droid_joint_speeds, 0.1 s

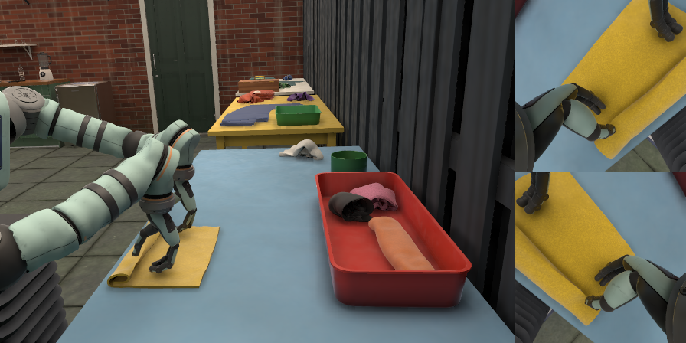R joints 68 33 -44 89 120 -139 113, 487 -88 38, -66 1 -75, 75 -2 -66, 30, tips 12 18 105, 18 61 105, 3 61 105. L joints 69 31 -44 87 119 -139 110, 489 80 38, -67 2 -74, -74 1 67, 31, tips 13 -18 104, 17 -62 105, 3 -61 105. Torso joints 180. Base. Camera 740 -810 425, -4 96 -29, 100 3 -4

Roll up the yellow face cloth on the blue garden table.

[-0.01, 0.13, 0.11, 0.65, -0.31, -0.09, 0.34, 0.53, 0.000, 0.000, 0.000, 0.000, 0.000, 0.000, 0.000, 0.000, 0.000, -0.05, 0.16, 0.12, 0.69, -0.40, 0.07, 0.23, 0.53, 0.000, 0.000, 0.000, 0.000, 0.000, 0.000, 0.000, 0.000, 0.000, -0.004, 0.000, 0.000, 0.00]
